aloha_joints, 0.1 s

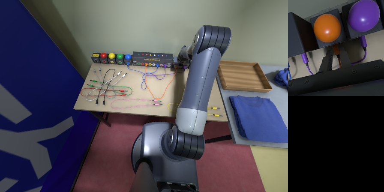R joints 7 58 70 5 31 -10, 673 -62 50, 35 0 -94, -1 -100 -1, 21. Torso joints 498. Base. Head 5 62. Camera 6 159 729, 47 4 -88, 9 -100 0
[0.118, 1.019, 1.230, 0.090, 0.538, -0.173, 0.19, 0.498, 0.000, 0.000, 0.000, 0.087, 1.080]

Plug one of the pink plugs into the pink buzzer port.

[0.095, 0.923, 1.329, 0.014, 0.532, -0.005, 0.19, 0.498, 0.000, 0.000, 0.000, 0.087, 1.080]
